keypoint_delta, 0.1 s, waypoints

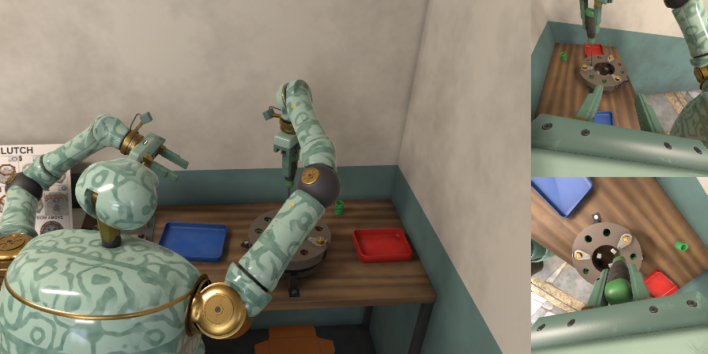R 78 723 1142, -1 100 1, 51 0 86, 29. L -213 705 1100, 88 42 -24, -27 1 -96, 52. Base. Camera 991, 1 55 84, 100 -2 0

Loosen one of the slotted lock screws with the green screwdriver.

R500501501523500501477500495 L501500500 B500500500
